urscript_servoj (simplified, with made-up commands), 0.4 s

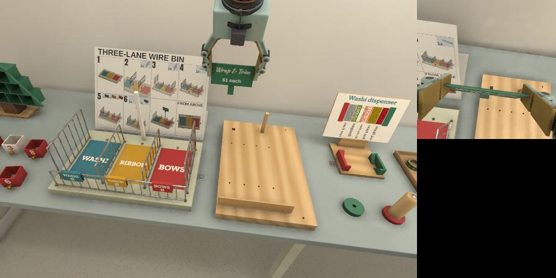R joints -5 30 104 -35 34 75, 864 -38 258, 30 -30 -91, -68 -73 1, 129. Torso joints 143. Camera 373 439 603, 57 -46 -68, -59 -80 6
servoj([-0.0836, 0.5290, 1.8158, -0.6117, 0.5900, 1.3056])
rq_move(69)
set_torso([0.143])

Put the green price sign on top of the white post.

servoj([-0.1824, 0.5744, 1.6670, -0.5507, 0.7043, 1.3115])
rq_move(82)
